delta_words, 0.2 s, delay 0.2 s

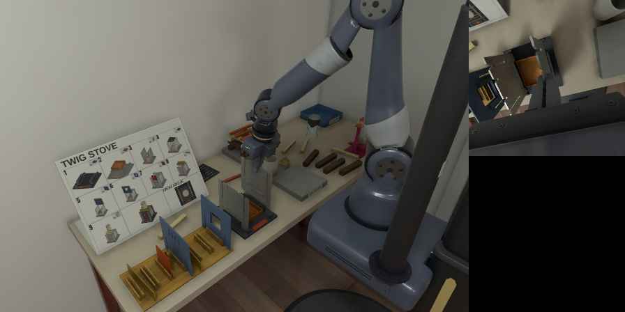R 63 585 846, -11 99 13, 74 0 67, 3. Base. Camera 748, 0 54 84, 100 1 0

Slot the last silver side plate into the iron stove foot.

R right 1 down 5 near 1 tipaway 0 close 3
